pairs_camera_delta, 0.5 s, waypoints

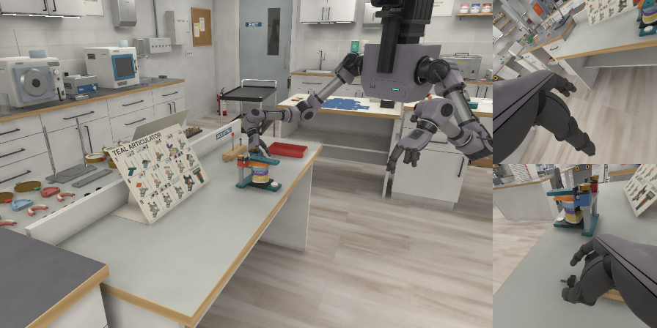R 106 -37 1720, 63 77 9, -43 44 -79, 28, tips 15 17 124, 23 76 126, 5 44 74, -11 40 66, -27 37 60. L 549 8 1156, 0 93 37, 91 -15 40, 96, tips 15 10 124, 26 -103 125, 5 -104 125, -11 -40 66, -27 -37 59. Base. Camera 650, 0 -93 -37

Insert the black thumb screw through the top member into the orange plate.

R: position x=+0 y=+29 z=+11 rotation rx=+0.0 ry=+0.7 rz=-0.3 grip=+1 thumb thumb_x=+0 thumb_y=+0 thumb_z=+0 index index_x=+0 index_y=+0 index_z=+0 middle middle_x=+0 middle_y=+0 middle_z=-1 ring ring_x=+0 ring_y=+0 ring_z=+1 little little_x=+0 little_y=+0 little_z=+0 | L: position x=+0 y=+0 z=+0 thumb thumb_x=+0 thumb_y=+0 thumb_z=+0 index index_x=+0 index_y=+0 index_z=+0 middle middle_x=+0 middle_y=-1 middle_z=+0 ring ring_x=+0 ring_y=+0 ring_z=+0 little little_x=+0 little_y=+0 little_z=+0 | base forward=+0 left=+0 turn_left=+0.0
